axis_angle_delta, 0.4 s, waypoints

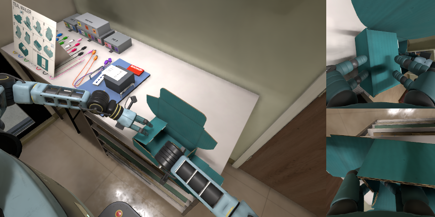R 433 -81 892, 35 -8 -93, -2 99 -10, 0, tips 18 -8 129, 19 4 127, -19 3 129, -19 -10 130. L 439 109 956, 39 -66 -65, -14 -73 66, 51, tips 18 34 117, 19 -33 116, -19 -34 117, -19 33 117. Base. Camera 177 -160 1591, 49 36 -80, 62 -78 3

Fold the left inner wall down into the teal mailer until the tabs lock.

right position: -0.2 -0.1 -0.7; rotation: -0.20 0.50 0.84 0.3; thumb: 0.0 2.1 -1.2; index: 0.0 -2.8 -2.1; middle: 0.0 -3.4 -2.7; ring: 0.0 3.6 -2.6
left position: 0.8 -0.5 -2.5; rotation: 0.97 0.14 0.21 12.1; gripper: 5.1; thumb: 0.0 0.1 0.1; index: 0.0 0.0 0.0; middle: 0.0 0.0 0.0; ring: 0.0 0.1 0.0
base: 0.0 0.0 0.0
